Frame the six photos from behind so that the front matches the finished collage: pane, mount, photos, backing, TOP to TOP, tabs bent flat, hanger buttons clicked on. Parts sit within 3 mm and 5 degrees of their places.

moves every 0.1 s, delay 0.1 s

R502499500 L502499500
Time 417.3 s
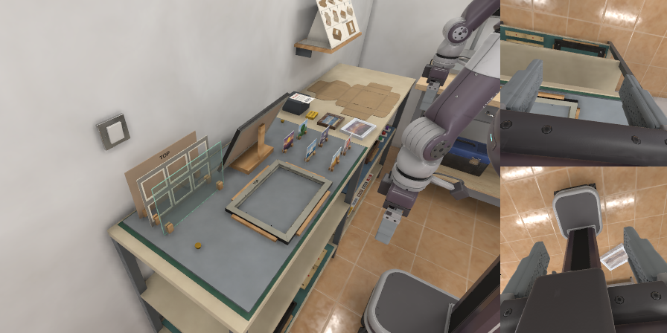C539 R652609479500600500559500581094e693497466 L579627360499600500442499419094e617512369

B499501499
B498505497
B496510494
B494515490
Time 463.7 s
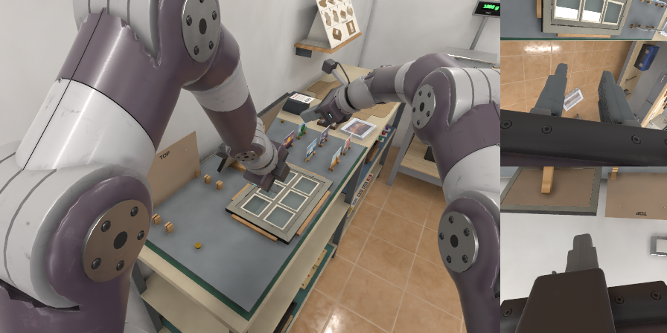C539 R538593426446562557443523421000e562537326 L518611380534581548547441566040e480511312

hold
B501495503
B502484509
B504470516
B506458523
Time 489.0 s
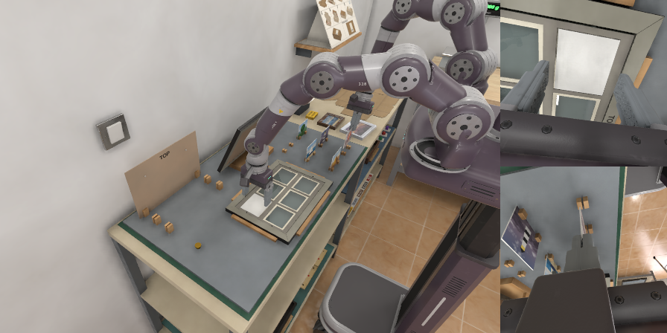C539 R611660523482596477582502442001e633539518 L505674430499600500419499559081e545560415

R483474485502485506500 L510484505502510507500
R475476479503479509500 L515482509503515512500
R468480474503474512500 L521480513505519516500
R463484470503469514500e494497487 L530477519505523519500e532472505
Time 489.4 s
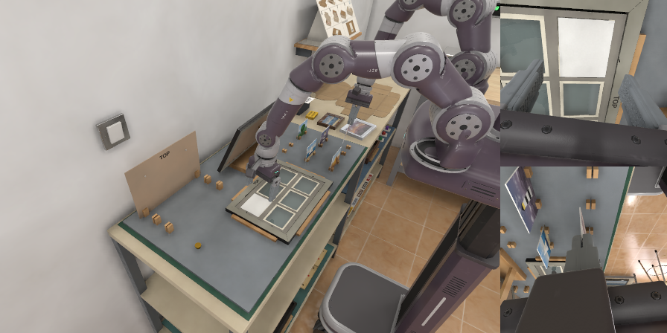C539 R604650517479595476591511461001e632531510 L510667433488599505429488570093e550550416

R461487467504465516500e491499491 L537475523505526519500e538475505
R459490466505463517500 L542477526505528514500
R459493465505463517500 L546480530506530508500
R460496465504464517500 L547483531509534504500
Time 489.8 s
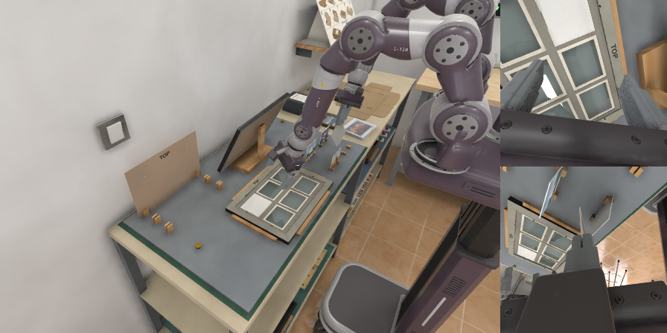C539 R587644503472591470594533511001e626529501 L525657442468592521466468588093e564538418

R463499466504464517500 L548485532513538501500
R467501469504466516500 L547487532518539500500
R473503473504469514500 L544490530521539499500
R480505478503474512500 L537492526522537498500
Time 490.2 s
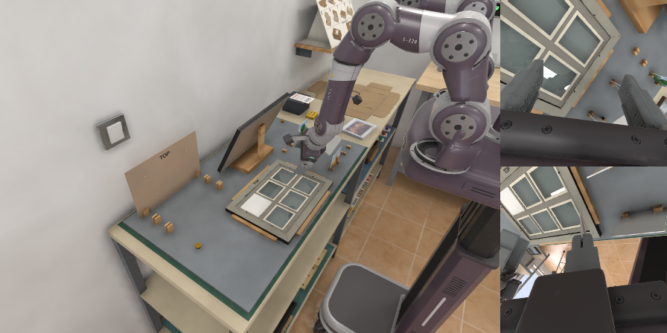C539 R569644487470586459560551561001e618536493 L548649458487582555523448582093e565535418

R486505484502480510500 L531494521521533497500
R492504490501487507500 L523497516519528497500
R498503494501492504500 L516499512516523497500
R500501497 L510500508511517497500
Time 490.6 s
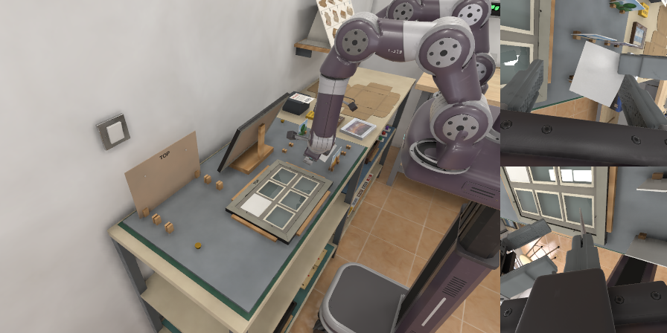C539 R563646481471584454537554575001e615540492 L559647466517565574549429551093e559541417

L506501505507511497500
L505504506504506498500
L505505508
L503504506
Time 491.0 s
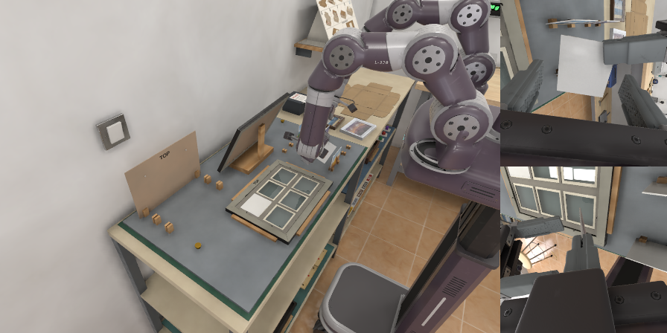C539 R563646481471584454534554577001e615540491 L563648469534555577554422532093e554549419

L502501502
hold
hold
hold
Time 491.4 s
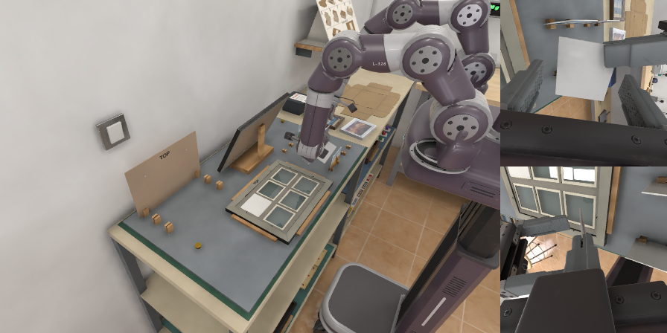C539 R563646481471584454534554577001e615540491 L563649471534555577554422532093e555550420

hold
L500499500
hold
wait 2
L504502502501500499500
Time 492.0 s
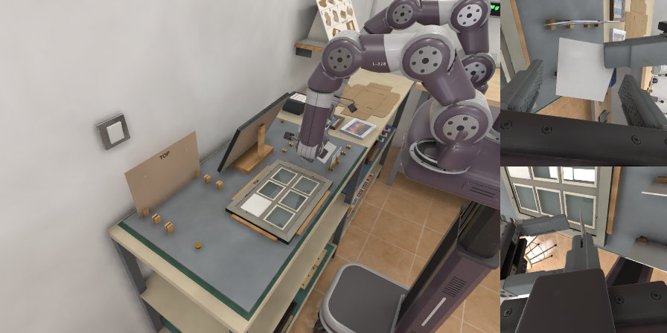C539 R563646481471584454534554577001e615540491 L563649471533555577554422532093e554550420

L508505505
L510506507
L510506508500499499500
L507505508
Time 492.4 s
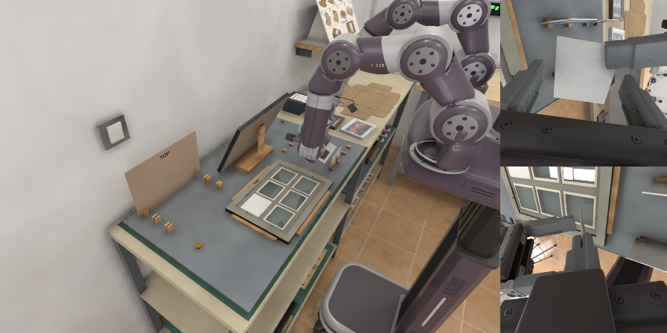C539 R563646481471584454534554577001e615540491 L565651473534554577553421531093e555552422

L505504506
L502502503
hold
hold
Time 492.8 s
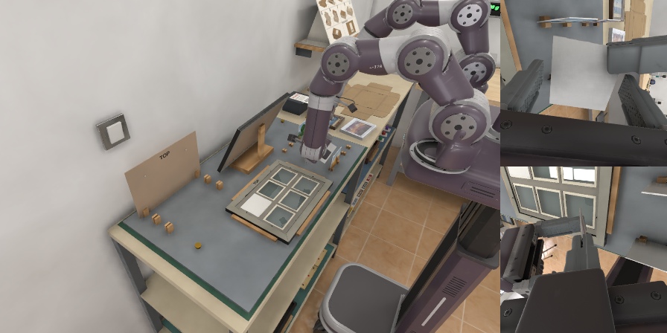C539 R563646481471584454534554577001e615540491 L567653475534553577552421532093e556554424

hold
hold
L502499500500500500481
hold
hold
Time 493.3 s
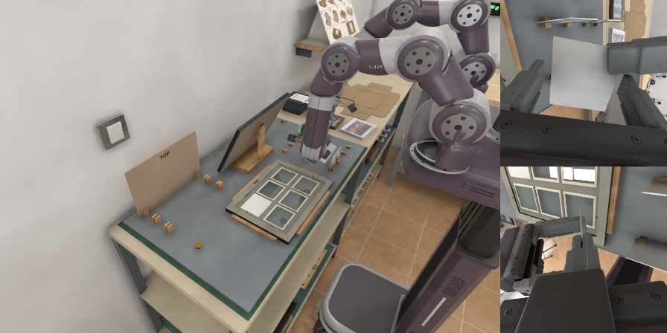C539 R563646481471584454534554577001e615540491 L567653475534553577552421532076e556554424

hold
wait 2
R501499500500500500540
R501499500500500500540
R501500500500500500540
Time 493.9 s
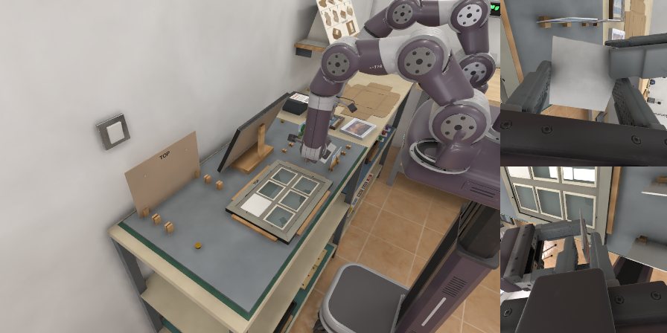C539 R563646481471584454534554577034e615540491 L567653475534553577552421532076e556554424

R501500499500500500521
hold
hold
R503496503
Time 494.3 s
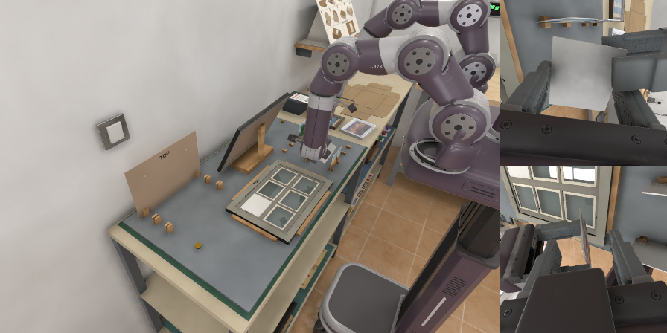C539 R563646481471584454534554577061e615541491 L567653475534553577552421532076e556554424

R505490508
R506486517499503500500 L500499499499499501500
R507485527499508498500 L499499498498497502500
R507488536498515495500 L497498496496492502500
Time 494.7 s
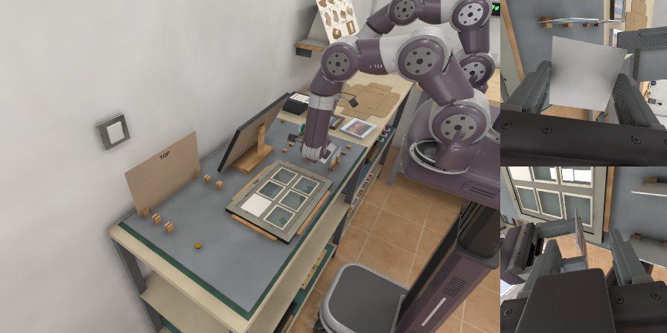C539 R565642486470583454537555575061e617538493 L567653475533554577553422533076e556554424

R506493543496522494500 L494498492492487503500
R505499548495528492500e511506519 L489499486488481503500e506489500
R504505551495533490500 L484500480484475503500
R503509552495536489500 L479502472480470503500
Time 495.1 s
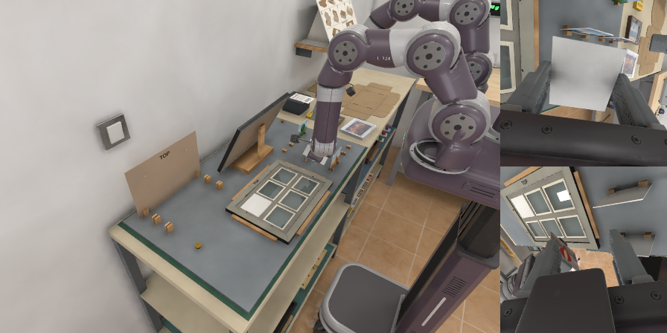C539 R567640506464584460566553553061e622537501 L563653471513565575545429555076e559548424

R502511551494538489500 L474505464477466501500
R502514548494539489500 L468507456476463499500
R502515545495539488500 L464509450478461498500
R501515540495537489500 L464511448483461498500
